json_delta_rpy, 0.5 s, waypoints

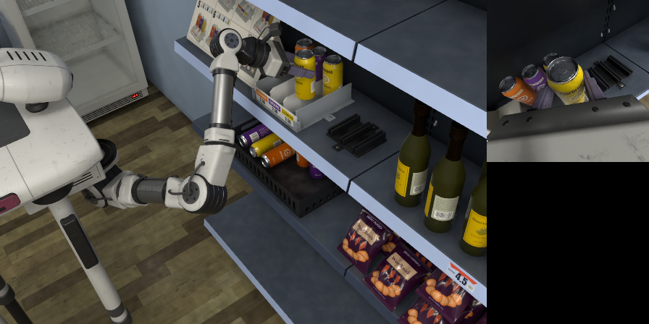R 791 -207 516, 81 -33 -49, -38 -93 0, 52. Base. Camera 90 -1113 1259, 35 65 -68, 83 -55 -11

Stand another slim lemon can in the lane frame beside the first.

{"arm": {"position": {"x": 14.4, "y": 1.8, "z": -8.5}, "rotation": {"roll": -0.1, "pitch": -0.1, "yaw": 0.2}, "grip": 0.39}}
